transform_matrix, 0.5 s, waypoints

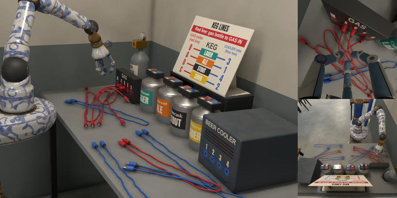R 557 221 925, 36 3 -93, -5 -100 -5, 22, tips 0 -19 147, 16 10 146, -16 9 147. Base. Camera -203 -1610 1478, 46 82 -33, 88 -47 6
matrix: 0.931 -0.054 0.360 0.557 -0.069 -0.997 0.029 0.221 0.358 -0.052 -0.932 0.925; gripper: 0.022; thumb: 0.000 -0.019 0.147; index: 0.016 0.010 0.146; middle: -0.016 0.009 0.147
base: 0.000 0.000 0.000

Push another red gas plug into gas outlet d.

matrix: 0.710 -0.478 0.517 0.557 -0.650 -0.727 0.222 0.178 0.270 -0.494 -0.826 0.908; index: 0.016 0.010 0.147; middle: -0.016 0.010 0.147
